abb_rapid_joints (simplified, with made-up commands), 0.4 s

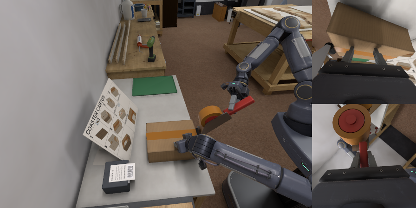R joints 75 36 70 122 28 25 -160, 452 -155 1087, 47 79 -40, -66 1 -75, 22. L joints 3 87 60 41 -53 55 -48, 684 -98 940, 17 -61 -77, 96 26 0, 59. Torso joints 580. Base. Camera 820 323 1591, -3 -74 -68, -100 6 -3
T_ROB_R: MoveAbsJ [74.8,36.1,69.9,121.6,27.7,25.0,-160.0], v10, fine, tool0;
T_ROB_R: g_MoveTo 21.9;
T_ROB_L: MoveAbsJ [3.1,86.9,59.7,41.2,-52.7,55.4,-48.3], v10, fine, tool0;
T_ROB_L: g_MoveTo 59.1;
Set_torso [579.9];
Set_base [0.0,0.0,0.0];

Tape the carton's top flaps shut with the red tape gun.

T_ROB_R: MoveAbsJ [82.9,48.3,76.0,128.0,16.5,16.6,-164.5], v150, fine, tool0;
T_ROB_R: g_MoveTo 0.5;
T_ROB_L: MoveAbsJ [2.6,87.7,59.1,40.3,-53.1,55.5,-48.1], v20, fine, tool0;
T_ROB_L: g_MoveTo 59.5;
Set_base [-0.2,0.0,0.0];
